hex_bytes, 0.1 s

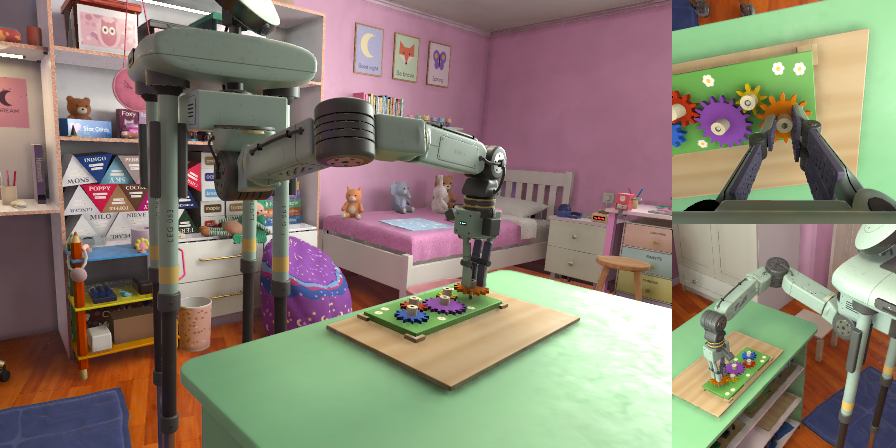R 302 268 943, 0 100 1, 85 0 52, 18. Base. Camera 1100, 1 17 99, 100 -4 0

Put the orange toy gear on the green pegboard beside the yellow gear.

8047F8849800800800E31800800800
